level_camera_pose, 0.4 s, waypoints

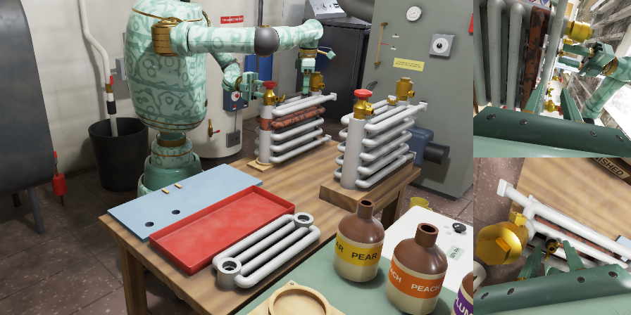R 269 374 1459, 0 100 0, -10 0 -99, 42. L 129 399 1513, 69 -1 -72, 1 -100 1, 34. Base. Camera 631, 1 42 91, 100 -2 0
R567594615500600500490500401042 L532600628569499428501400501034 B500500500

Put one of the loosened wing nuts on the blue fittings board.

R567594615500600500489500401002
